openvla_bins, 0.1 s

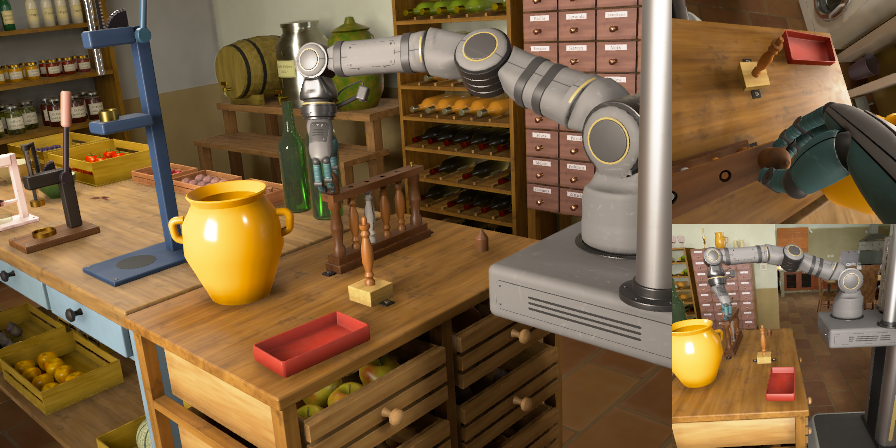R -8 -80 1376, 19 75 63, -22 66 -72, 21, tips 15 23 104, 18 57 105, 3 56 105. Base. Camera 506, -10 -95 -30

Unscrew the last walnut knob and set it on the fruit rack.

129 129 128 123 87 116 20 128 128 128 128 128 128 128 128 128 128 128 128
